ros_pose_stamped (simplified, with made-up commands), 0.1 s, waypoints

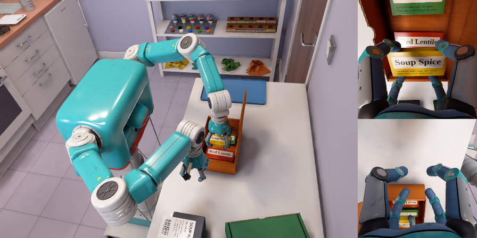R 425 -220 136, 1 0 -100, -69 73 0, 45, tips 0 -29 123, 29 0 123, 0 29 123, -29 0 123. L 482 -36 110, -1 0 -100, 73 68 0, 71, tips 0 46 123, 42 0 123, 0 -39 123, -38 0 123. Base. Camera 592 -751 973, -25 66 -71, 96 24 -11
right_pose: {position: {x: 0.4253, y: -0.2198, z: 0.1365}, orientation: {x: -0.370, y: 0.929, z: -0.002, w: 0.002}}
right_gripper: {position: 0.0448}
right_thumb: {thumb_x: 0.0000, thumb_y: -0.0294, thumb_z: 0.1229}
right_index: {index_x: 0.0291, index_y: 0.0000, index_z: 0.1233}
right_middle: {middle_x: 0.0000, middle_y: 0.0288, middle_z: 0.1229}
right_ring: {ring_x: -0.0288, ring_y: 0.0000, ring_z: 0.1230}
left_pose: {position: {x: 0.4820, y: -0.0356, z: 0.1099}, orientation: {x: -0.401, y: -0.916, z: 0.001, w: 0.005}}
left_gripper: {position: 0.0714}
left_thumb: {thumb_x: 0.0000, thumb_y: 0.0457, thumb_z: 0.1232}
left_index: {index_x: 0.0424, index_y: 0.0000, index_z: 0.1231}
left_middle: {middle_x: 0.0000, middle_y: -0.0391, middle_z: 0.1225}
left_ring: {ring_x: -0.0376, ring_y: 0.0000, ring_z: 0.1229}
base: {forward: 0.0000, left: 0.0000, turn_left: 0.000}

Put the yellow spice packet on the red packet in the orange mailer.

right_pose: {position: {x: 0.4250, y: -0.2188, z: 0.1358}, orientation: {x: -0.371, y: 0.929, z: -0.003, w: 0.003}}
right_gripper: {position: 0.0450}
right_thumb: {thumb_x: 0.0000, thumb_y: -0.0295, thumb_z: 0.1229}
right_index: {index_x: 0.0292, index_y: 0.0000, index_z: 0.1233}
right_middle: {middle_x: 0.0000, middle_y: 0.0289, middle_z: 0.1229}
right_ring: {ring_x: -0.0290, ring_y: 0.0000, ring_z: 0.1230}
left_pose: {position: {x: 0.4820, y: -0.0356, z: 0.0999}, orientation: {x: -0.408, y: -0.913, z: 0.001, w: 0.005}}
left_gripper: {position: 0.0565}
left_thumb: {thumb_x: 0.0000, thumb_y: 0.0405, thumb_z: 0.1230}
left_index: {index_x: 0.0279, index_y: 0.0000, index_z: 0.1210}
left_middle: {middle_x: 0.0020, middle_y: -0.0273, middle_z: 0.1208}
left_ring: {ring_x: -0.0292, ring_y: 0.0000, ring_z: 0.1211}
base: {forward: 0.0005, left: 0.0000, turn_left: 0.000}
